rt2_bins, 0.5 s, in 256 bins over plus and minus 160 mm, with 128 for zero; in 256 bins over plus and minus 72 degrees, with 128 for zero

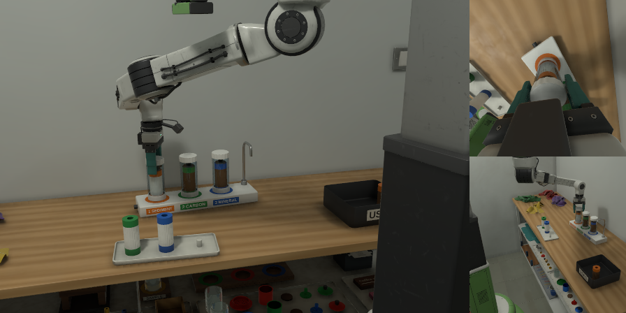R 900 140 149, 0 0 -100, 85 -52 0, 67. Base. Camera -515 594 613, 85 -45 -28, -47 -88 -2

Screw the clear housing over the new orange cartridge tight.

0 128 128 129 128 128 192 73 128 128 128
